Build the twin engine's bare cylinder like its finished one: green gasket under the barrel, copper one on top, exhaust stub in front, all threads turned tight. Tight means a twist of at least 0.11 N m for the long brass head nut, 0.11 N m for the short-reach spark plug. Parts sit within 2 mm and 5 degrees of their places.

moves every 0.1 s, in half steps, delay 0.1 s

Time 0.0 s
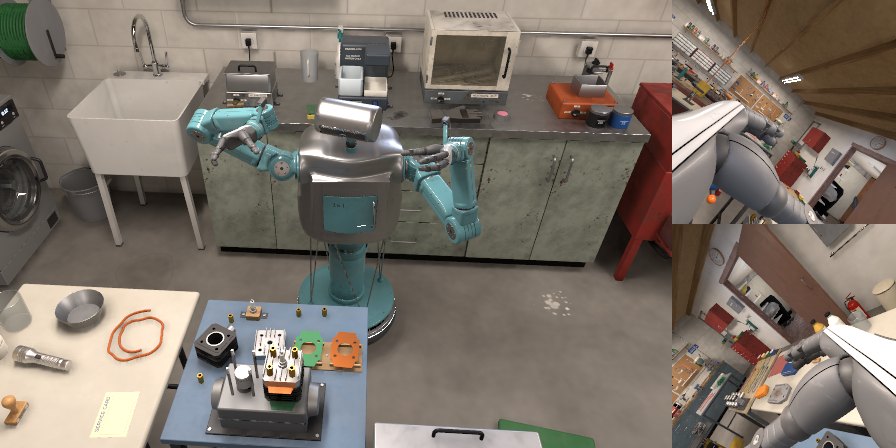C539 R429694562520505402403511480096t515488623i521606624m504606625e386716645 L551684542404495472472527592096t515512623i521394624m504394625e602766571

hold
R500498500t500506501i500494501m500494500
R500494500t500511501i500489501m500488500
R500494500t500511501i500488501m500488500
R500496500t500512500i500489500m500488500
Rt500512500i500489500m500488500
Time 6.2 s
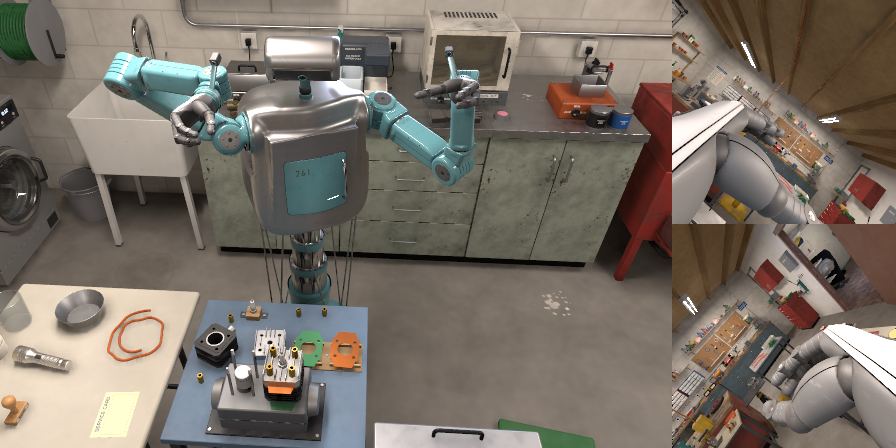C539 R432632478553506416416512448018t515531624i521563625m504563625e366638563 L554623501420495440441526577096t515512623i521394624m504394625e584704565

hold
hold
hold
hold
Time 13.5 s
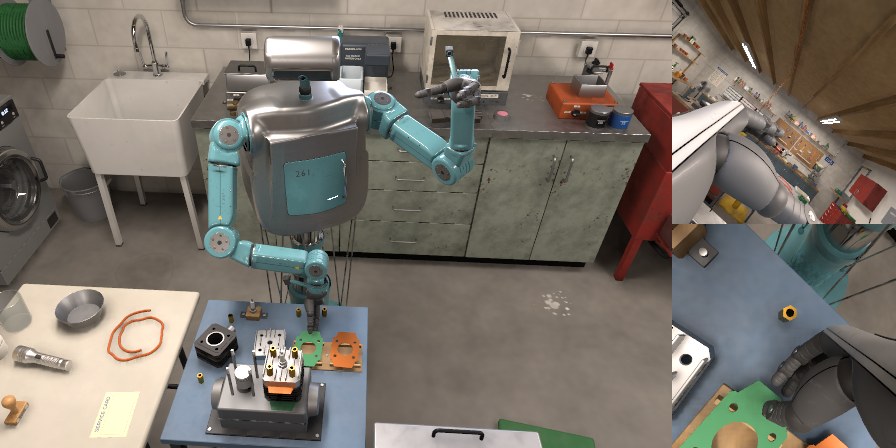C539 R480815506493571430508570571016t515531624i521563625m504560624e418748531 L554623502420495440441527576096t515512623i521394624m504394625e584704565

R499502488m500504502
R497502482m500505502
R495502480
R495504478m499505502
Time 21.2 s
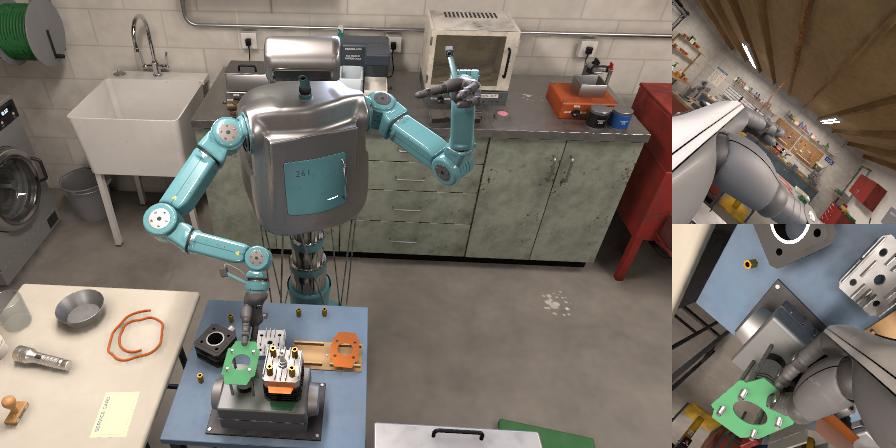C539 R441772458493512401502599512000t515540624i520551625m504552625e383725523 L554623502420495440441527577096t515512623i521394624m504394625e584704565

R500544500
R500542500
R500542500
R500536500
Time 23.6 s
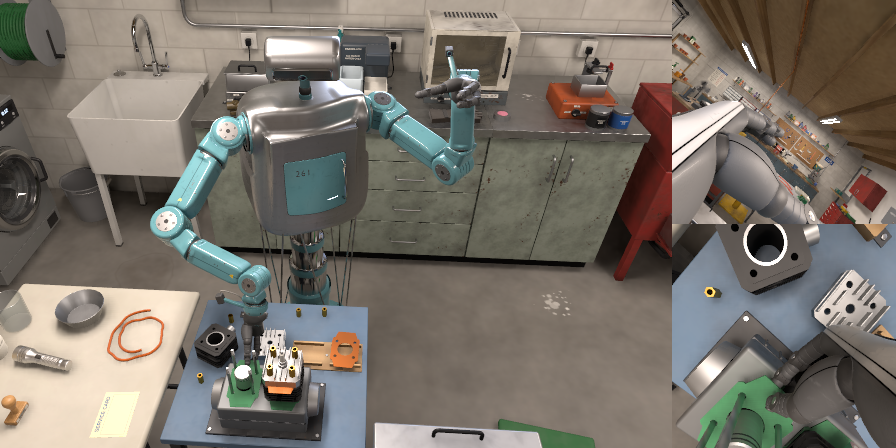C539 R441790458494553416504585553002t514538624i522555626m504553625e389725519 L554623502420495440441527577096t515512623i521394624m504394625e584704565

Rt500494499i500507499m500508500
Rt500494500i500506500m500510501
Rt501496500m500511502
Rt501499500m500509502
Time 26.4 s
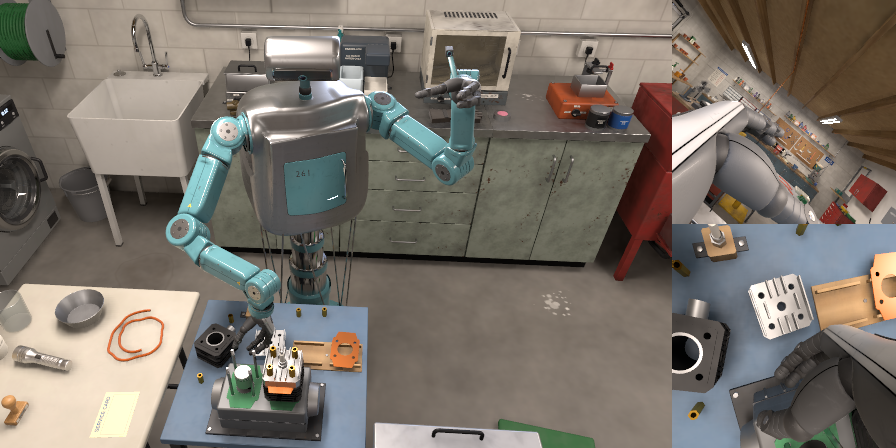C539 R436789470435570470563571530040t515520624i521574626m504575625e399730518 L554623502420495440441527577096t515512623i521394624m504394625e584704565

R486498499503536492500
R486500501503536492500
R486500501501538492500
R486500501500538494500
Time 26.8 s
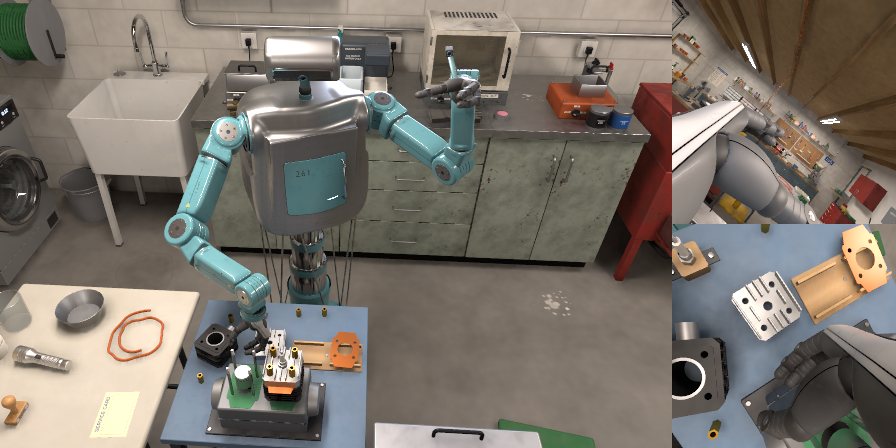C539 R433789471434574489573567513040t515520624i521574626m504575625e397731519 L554623502420495440441527577096t515512623i521394624m504394625e584704565

R486498499500538494500
R484500501501538492500
R484500501501538492500
R486500501499538492500
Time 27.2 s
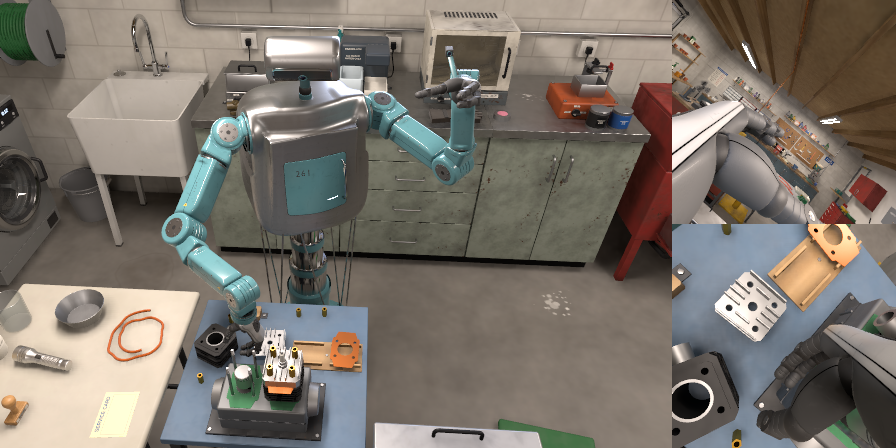C539 R430789472438578507577563491040t515520624i521574626m504575625e395731520 L554623502420495440441527577096t515512623i521394624m504394625e584704565

R486498501497538492500
R484500501499536492500e475496508
R484500501498536494500
R484500501496538494500
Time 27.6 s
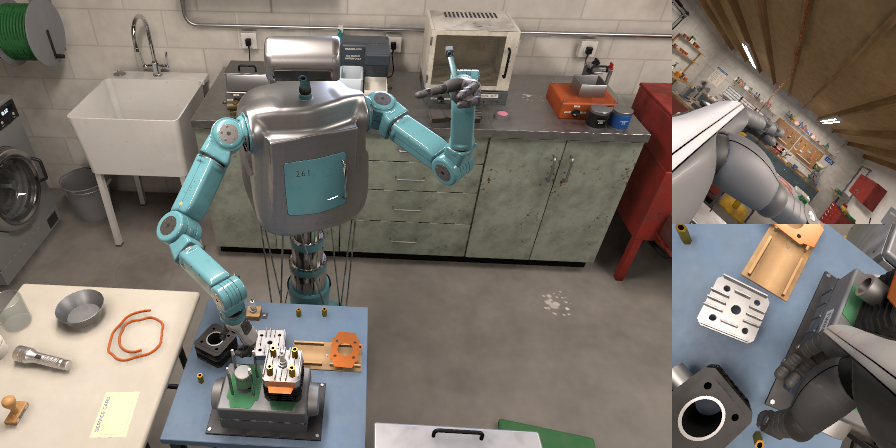C539 R427789473446581522575558469040t515520624i521574626m504575625e390731522 L554623502420495440441527577096t515512623i521394624m504394625e584704565

R484500503496538494500
R484498503496538494500
R484498503494538494500
R484500503494538494500
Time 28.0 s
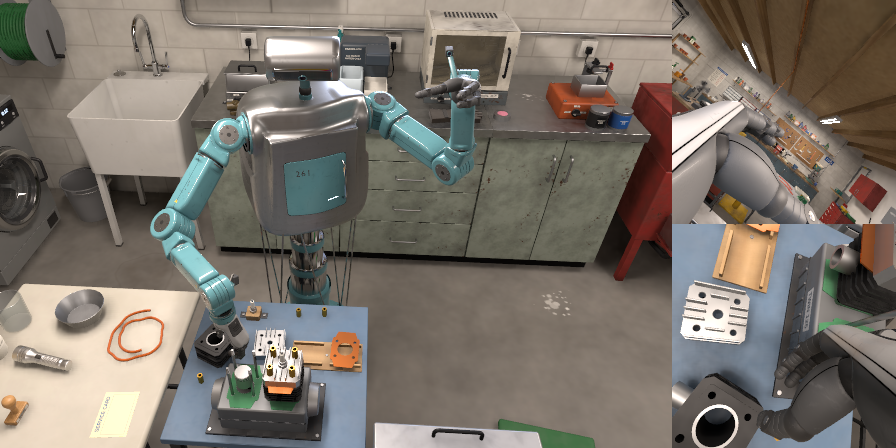C539 R425789474458584534566554448040t515520624i521574626m504575625e385731526 L554623502420495440441527577096t515512623i521394624m504394625e584704565

R484500503494536494500
R484500503494536496500
R482500505494538496500
R482500505494538496500
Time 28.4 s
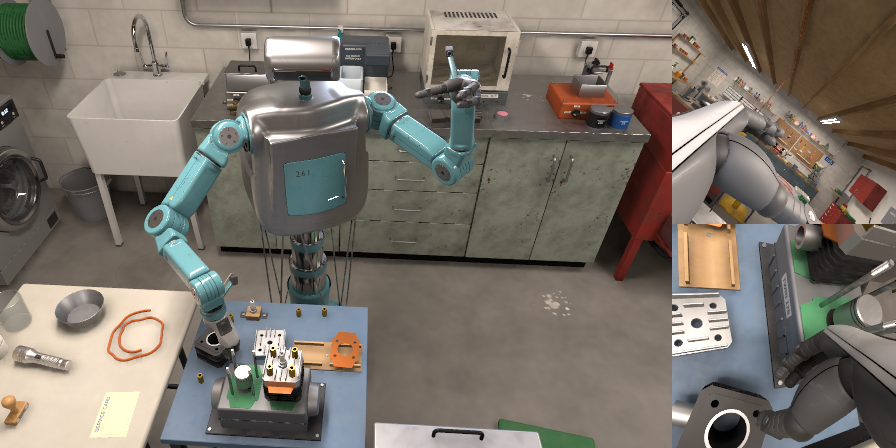C539 R422789475472587540551549429040t515520624i521574626m504575625e380731530 L554623502420495440441527577096t515512623i521394624m504394625e584704565

R482500505494538496500
R484500505494538498500
R482500505492538497500
R482500507492538497500
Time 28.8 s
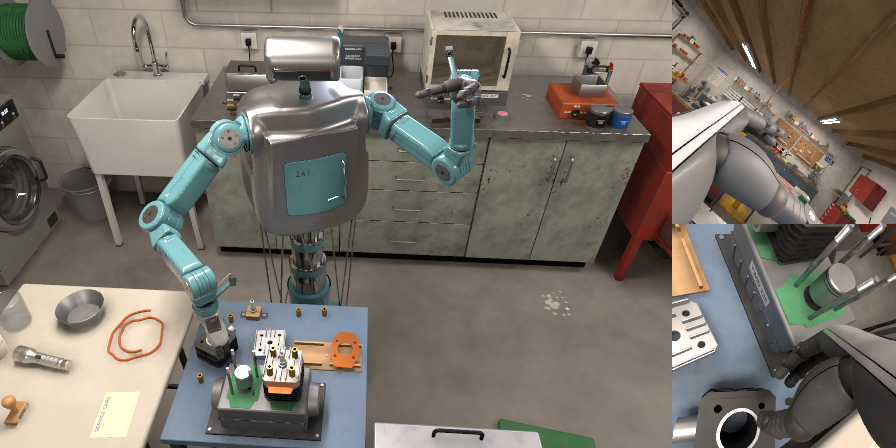C539 R418789476485590541530544415040t515520624i521574626m504575625e375731535 L554623502420495440441527577096t515512623i521394624m504394625e584704565

R482500507492538497500
R482500507492536499500
R482500507492536499500
R482500507494536500500
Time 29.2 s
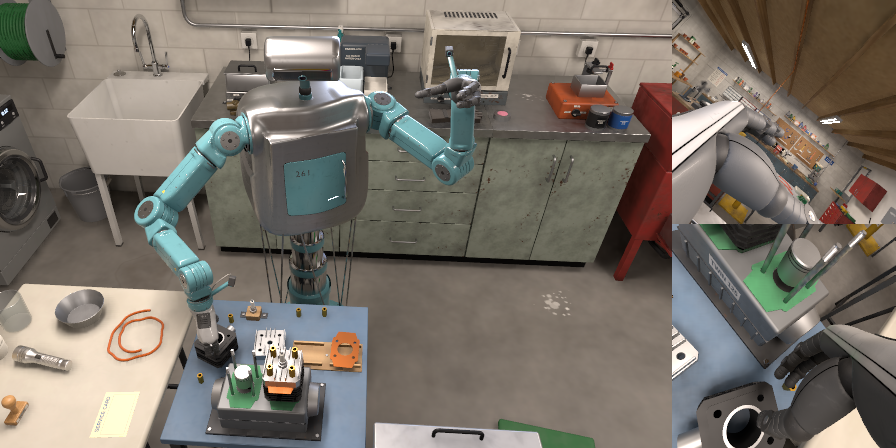C539 R415789477498592538506538408040t515520624i521574626m504575625e370731540 L554623502420495440441527577096t515512623i521394624m504394625e584704565

R488500503496524500500
R496500502
hold
hold
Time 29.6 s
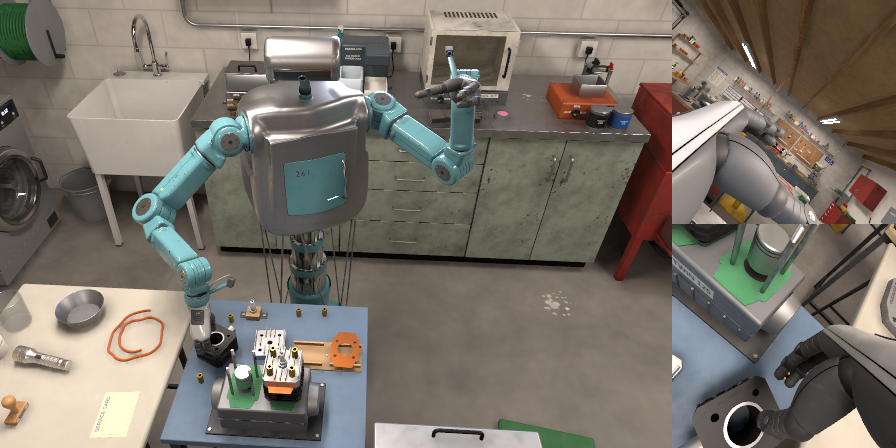C539 R413789477503593535493536407040t515520624i521574626m504575625e369731542 L554623502420495440441527577096t515512623i521394624m504394625e584704565

R492500503498514500500
R483502507494530502500
R477504508492538501500
R477506508492538501500
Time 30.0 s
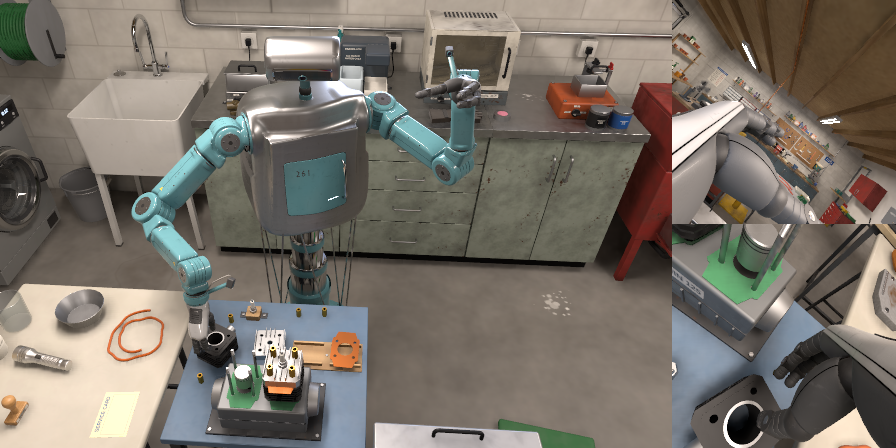C539 R411789478507594532480533408040t515520624i521574626m504575625e368731545 L554623502420495440441527577096t515512623i521394624m504394625e584704565

R482512507494536502500
R488518505494532504500
R494524504496524504500
R498526502498514502500
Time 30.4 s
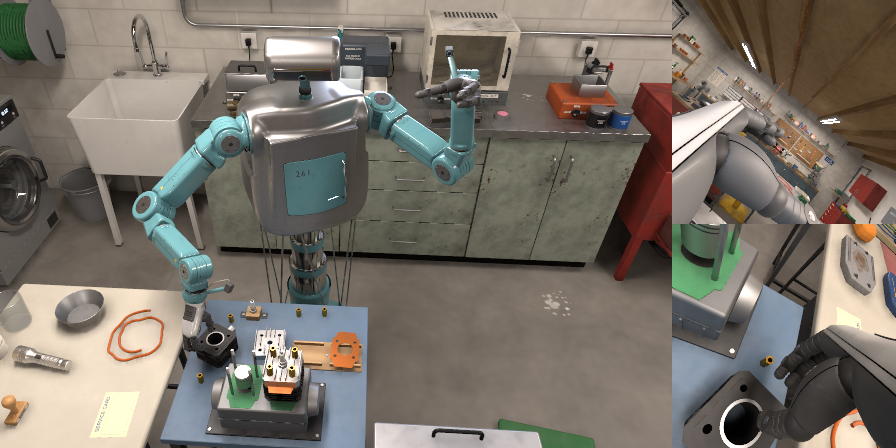C539 R408792479513596525457528414040t515520624i521574626m504575625e368734548 L554623502420495440441527577096t515512623i521394624m504394625e584704565

R500520500
R500508500
hold
hold
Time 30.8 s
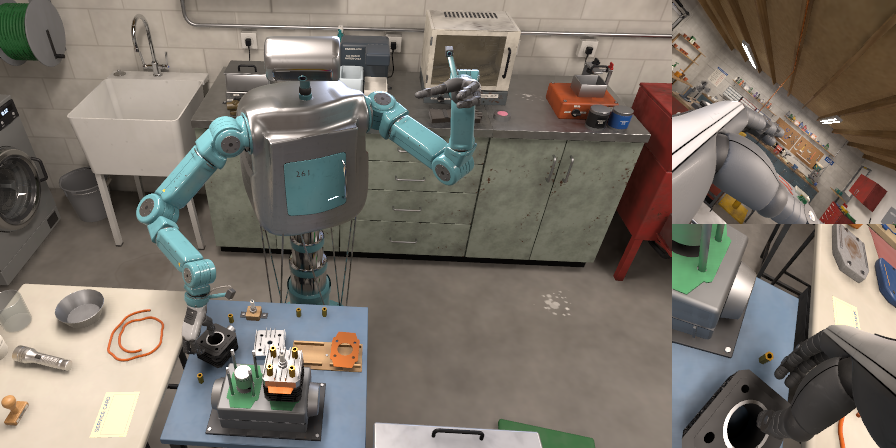C539 R408795479514596524454528416040t515520624i521574626m504575625e369735548 L554623502420495440441527577096t515512623i521394624m504394625e584704565

R500512500
R502526500
R502532502
R500530500
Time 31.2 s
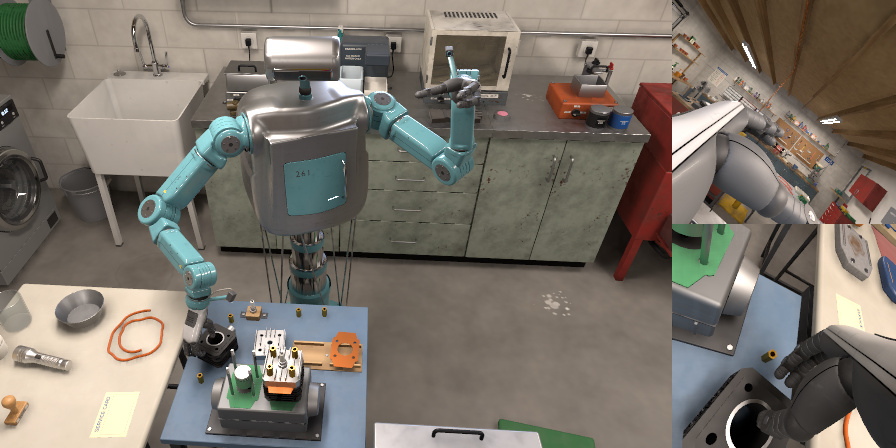C539 R408800480514596524454528416040t515520624i521574626m504575625e370737549 L554623502420495440441527577096t515512623i521394624m504394625e584704565

R500526500
R502522500
R500512500
R498504500
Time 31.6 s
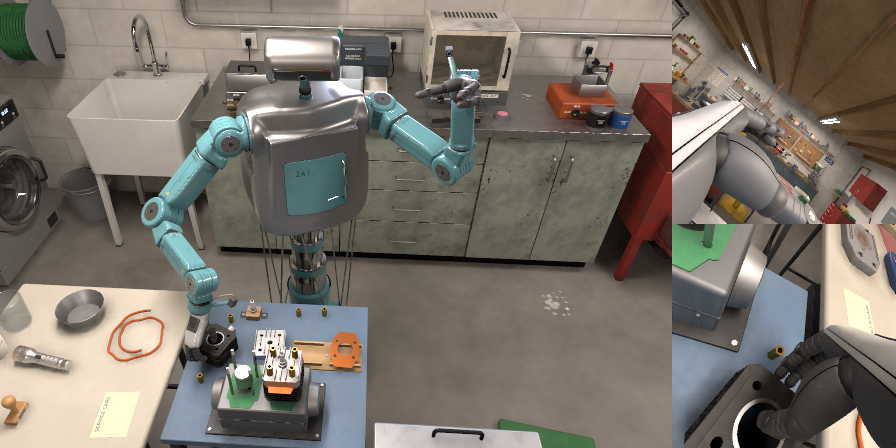C539 R408804480514596524454528416040t515520624i521574626m504575625e372738549 L554623502420495440441527577096t515512623i521394624m504394625e584704565

hold
Rt500503500i500496500m500497500
R500500500t500505500i500494500m500495500
Ri500494500m500495500
Rt500504500i500493500m500495500
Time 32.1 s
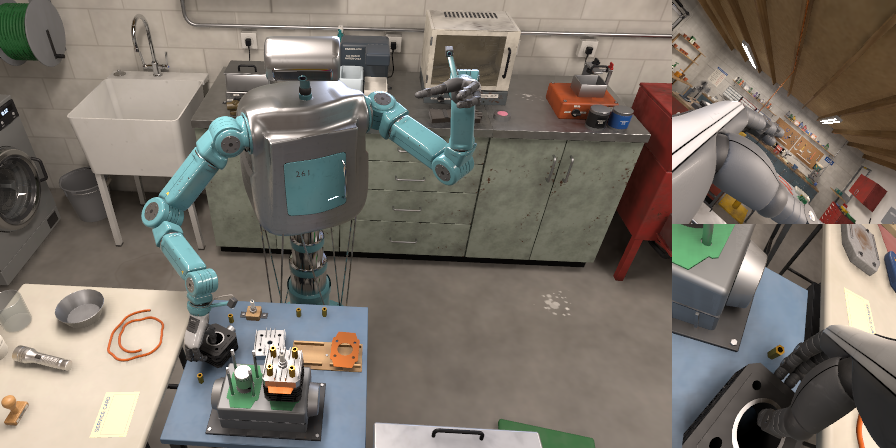C539 R408804480514596524454528416032t515523624i521570626m504571625e372738549 L554623502420495440441527577096t515512623i521394624m504394625e584704565

Rt500503500i500494500m500495500
Rt500503500i500498499m500495500
Rt500504500m500498500
Rt500507499i499491498m500498499
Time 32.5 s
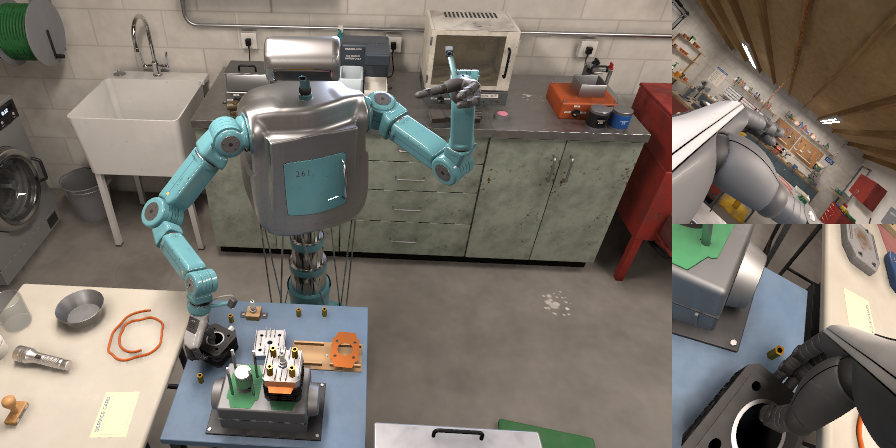C539 R408804479514596524454527416026t515526624i521567625m504566626e372738549 L554623502420495440441527577096t515512623i521394624m504394625e584704565

Rt502522493i499481495m500492497
Rt504535484i499472489m500487494
Rt505539482i499471487m500486494
Rt504540481i496471487m500486494
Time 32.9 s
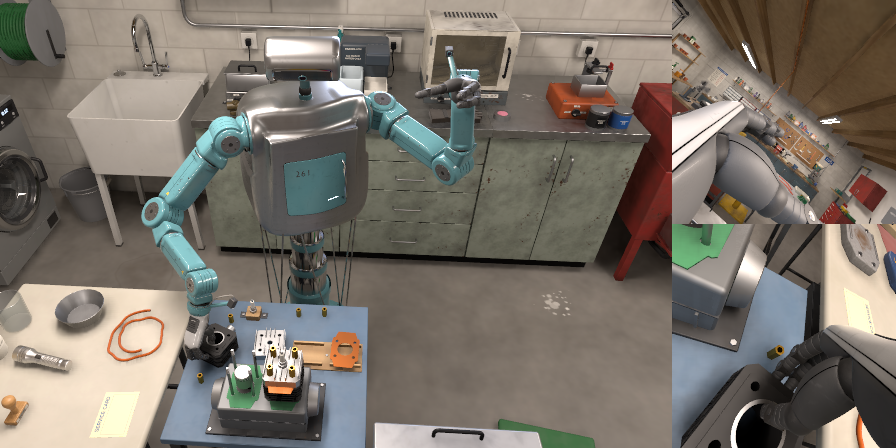C539 R408804480513596524454527416022t516528624i524563625m504565624e372738549 L554623502420495440441527577096t515512623i521394624m504394625e584704565

hold
R500500500502500500500m501487495
hold
hold
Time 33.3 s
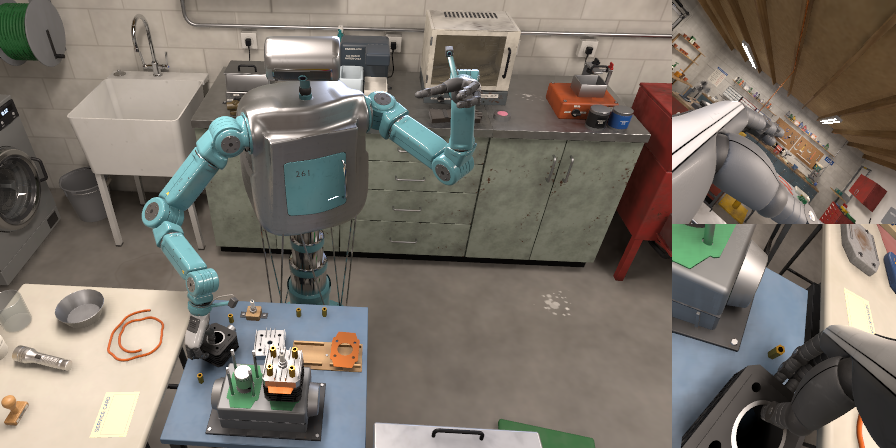C539 R408804480513596524454527416021t515528624i521563625m503564624e372738549 L554623502420495440441527577096t515512623i521394624m504394625e584704565

hold
R498480498
R498456498
R505428492500496500500
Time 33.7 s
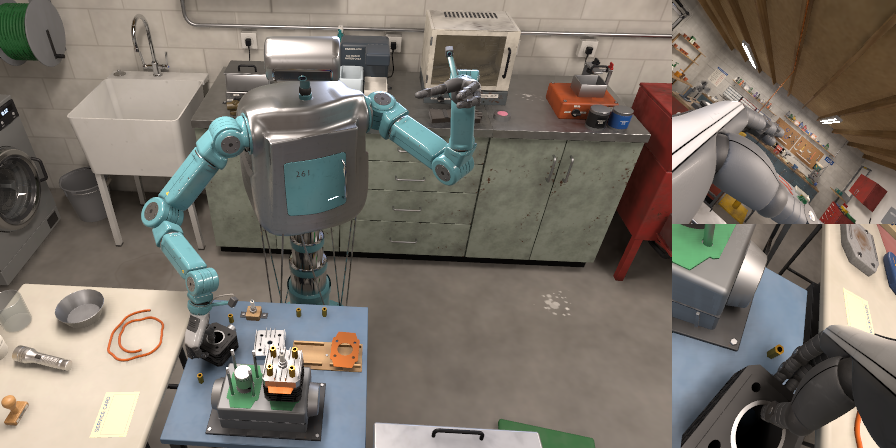C539 R408801480513596524454527416021t515528624i521563626m504564625e371737549 L554623502420495440441527577096t515512623i521394624m504394625e584704565

R509404489500492500500
R511390483500490498500
R513386481502488498500e488460465
R515386479502486498500e495460460
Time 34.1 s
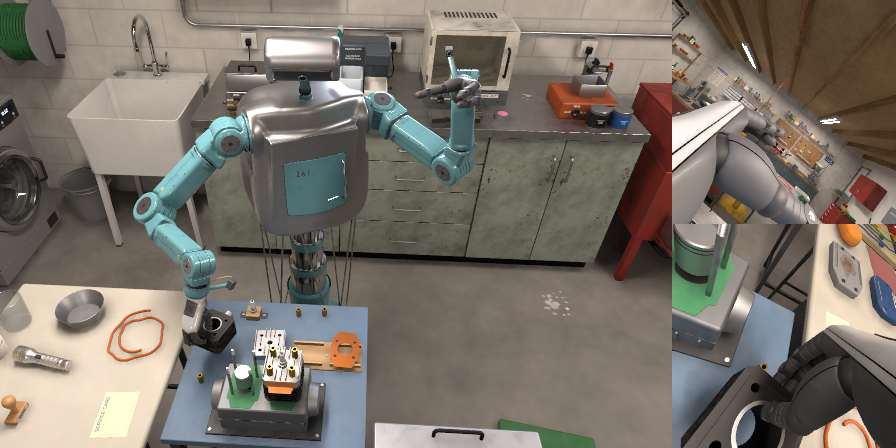C539 R410781477511596524460526412021t515528624i521563625m504564625e368730544 L554623502420495440441527577096t515512623i521394624m504394625e584704565

R515384479502484500500e501462458
R518386477502482500500e509468455
R522392471502482500500e519472449
R533404456502482498500
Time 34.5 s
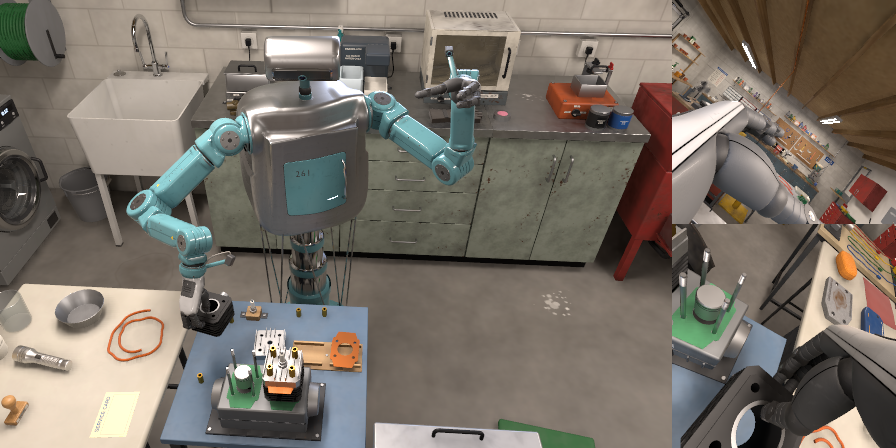C539 R414758472508597525471526408021t515528624i521563625m504564625e369724535 L554623502420495440441527576096t515512623i521394624m504394625e584704565

R546420439504480498500
R557446424502480500500
R564468414500482500500
R568484410500484498500
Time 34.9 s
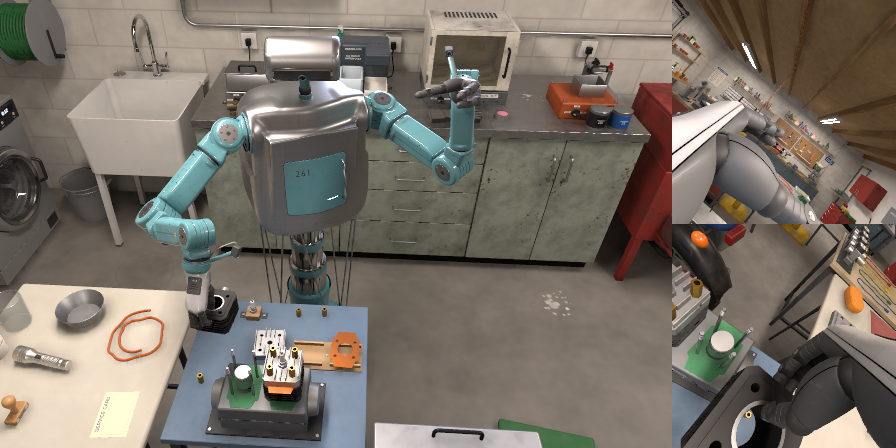C539 R424747457504596527484527405021t515528624i521563625m504564625e384721520 L554623502420495440441526576096t515512623i521394624m504394625e584704565

R568492410500486498500
R564496414500488500500
R557496422500490500500
R542506445
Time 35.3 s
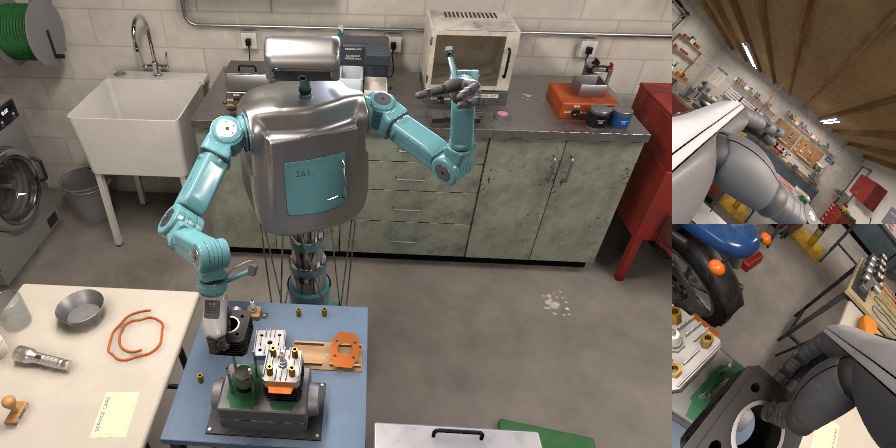C539 R437747439502596528493528404021t515528624i521563625m504564625e403716509 L554623502420495440441526576096t515512623i521394624m504394625e584704565

R524516470498496500500
R509512489
hold
Rt505541480i499472488
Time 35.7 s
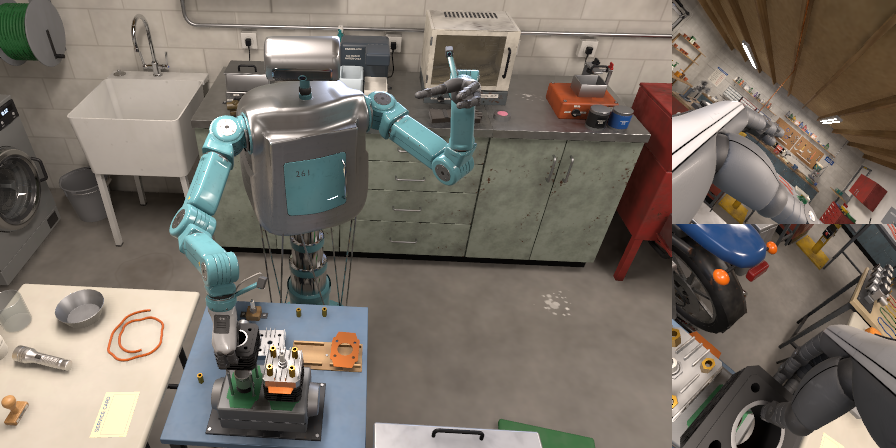C539 R440749435501596526495526404021t515528624i521563625m504564625e407715507 L554623502420495440441527577096t515512623i521394624m504394625e584704565

hold
hold
hold
hold
hold
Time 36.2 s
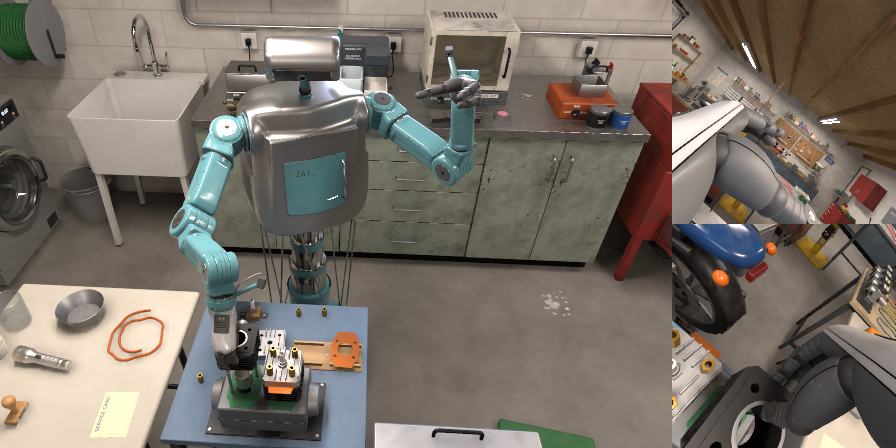C539 R440749435501597526494526404021t515528624i521563626m504564625e407715507 L554623502420495440441527577096t515512623i521394624m504394625e584704565

hold
R500496500502504502500
R500500498500506502500
R502508498500506502500
R500512500
R500506500504500500500
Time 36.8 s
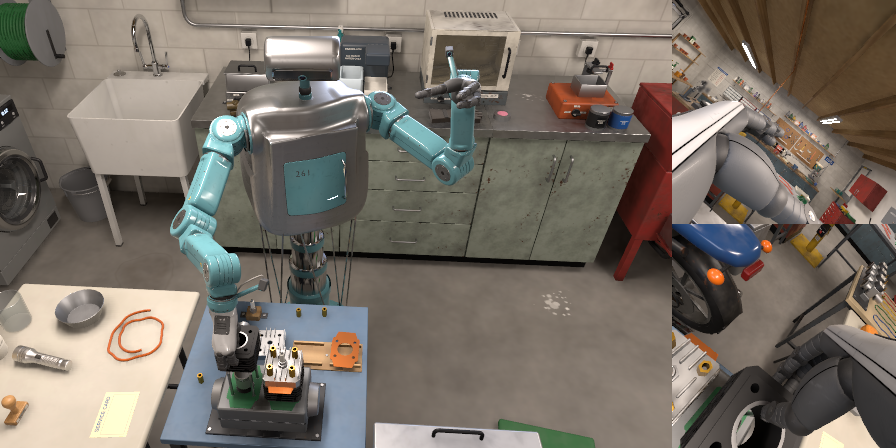C539 R441751434501597525491525404021t515528624i521563626m504564625e408716508 L554623502420495440441527577096t515512623i521394624m504394625e584704565

hold
R502494502
hold
hold
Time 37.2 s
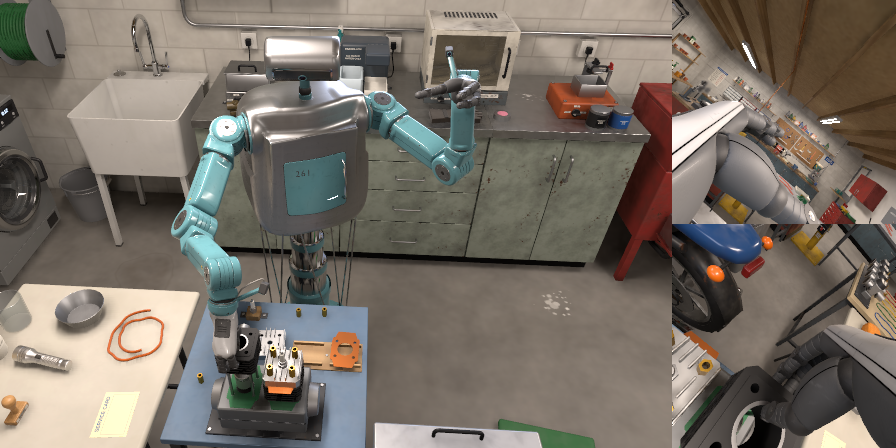C539 R441752434501597526491526404021t515528624i521563626m504564625e408716508 L554623502420495440441527577096t515512623i521394624m504394625e584704565

R500510500
R500528502
R500536502t506541480m501489496
R500534502
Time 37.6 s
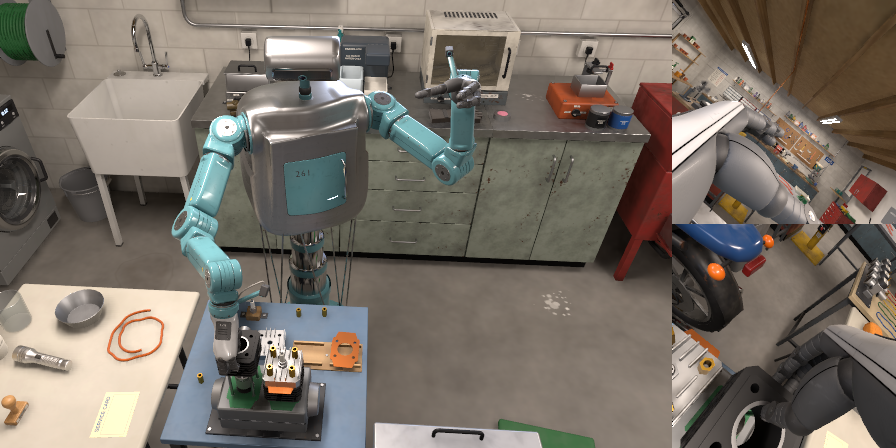C539 R440757434501597526491526404021t515528624i521563626m504564625e408718508 L554623502420495440441527577096t515512623i521394624m504394625e584704565

R500528502
R500522502
R500522500
R500528500
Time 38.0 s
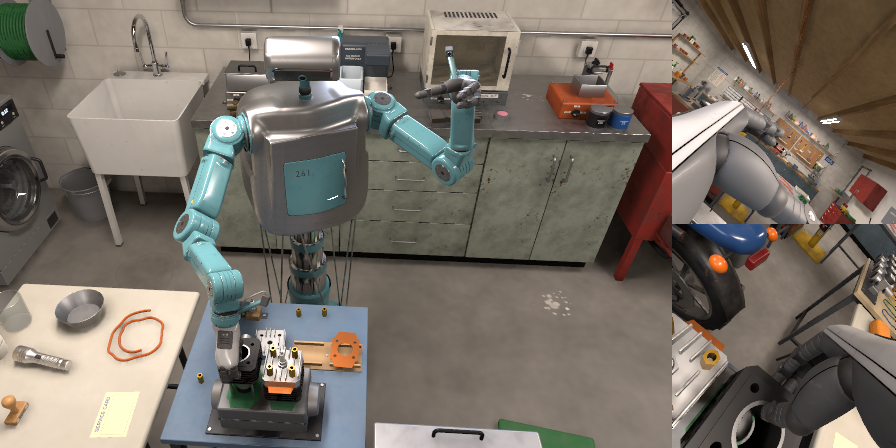C539 R440763434501597526491526404021t515528624i522563626m505564625e409720510 L554623502420495440441527577096t515512623i521394624m504394625e584704565

R500538502
R502542502
R500540502
R500532502
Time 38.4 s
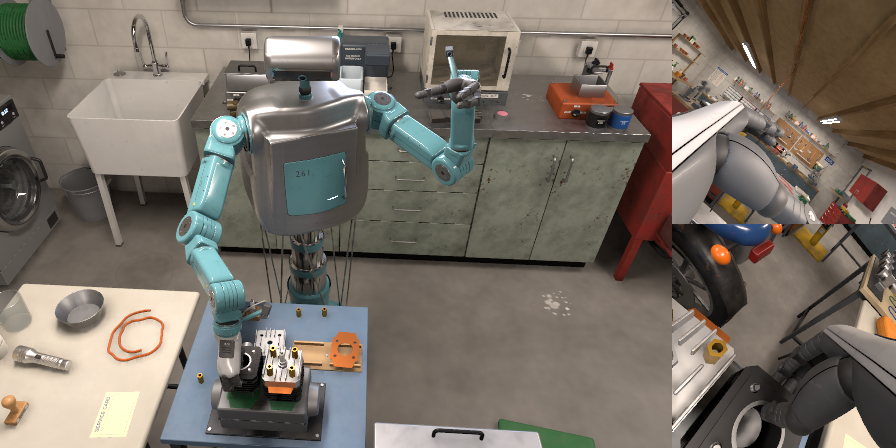C539 R441773434501597526491526404021t515528624i522563626m505564625e410723511 L554623502420495440441526577096t515512623i521394624m504394625e584704565

R500522502
R500514502
hold
hold
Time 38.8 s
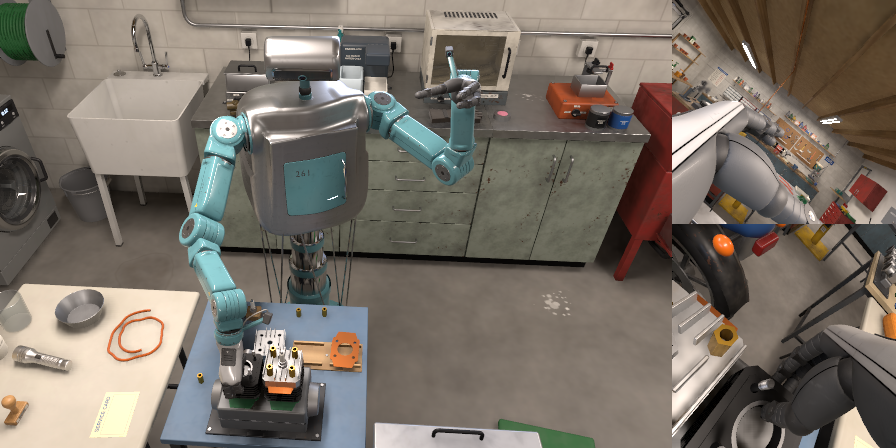C539 R440778434501597526491526404021t515528624i522563626m505564625e411725511 L554623502420495440441527577096t515512623i521394624m504394625e584704565

R500496500
Rt506541479
hold
R500502502500500500500t505532488i498479492m500491497
Rt501512497i499492498m500497499
Rt500499500i501500500m500501500
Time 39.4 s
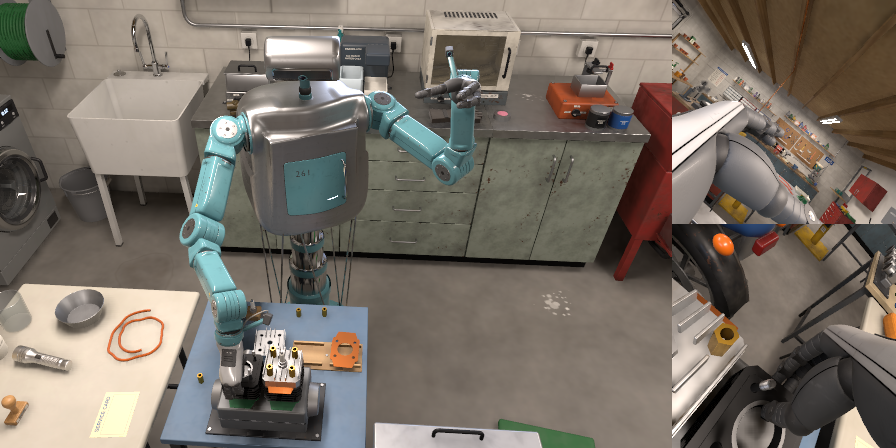C539 R441778434501597525491525403021t515527624i521563626m505564625e410725512 L554623502420495440441527577096t515512623i521394624m504394625e584704565

Rt500499500i501501500
Rt500499500i500502500m500502500
Rt500499500i500502500m500503500
Rt500496499i500506499m500506500
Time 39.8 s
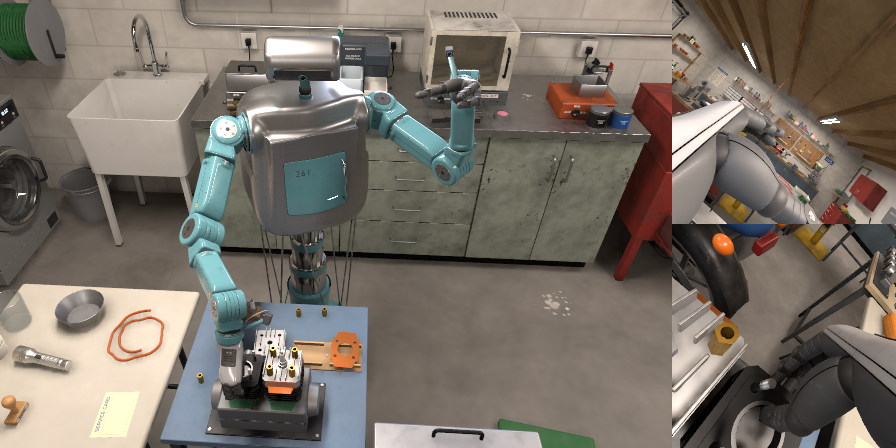C539 R440778434501597525491525404027t515525625i522566626m505566625e411725511 L554623502420495440441527577096t515512623i521394624m504394625e584704565

Rt500495499i500508499m500507500
Rt500497500i500505500m500504500
Rt501500500i499501500m499500500
hold
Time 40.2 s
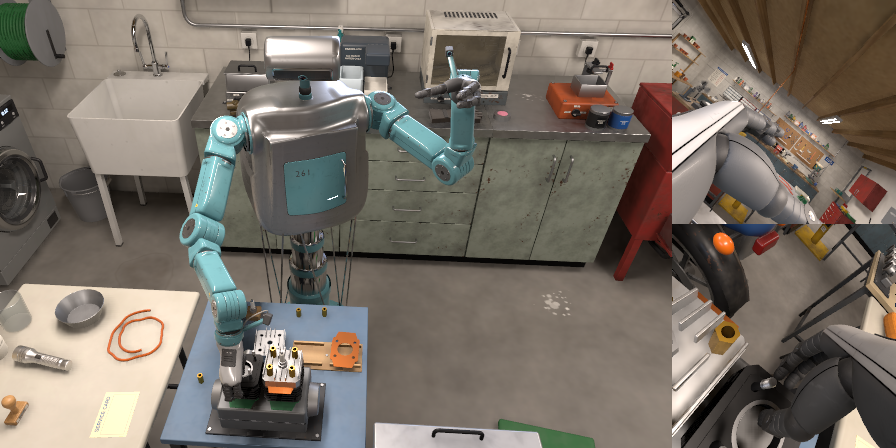C539 R440778434501597526491526404036t515521624i521572626m504572625e411725511 L554623502420495440441527577096t515512623i521394624m504394625e584704565

Rt500501500m500499500
Rt500501500
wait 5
R500500498
hold
R502500500
hold
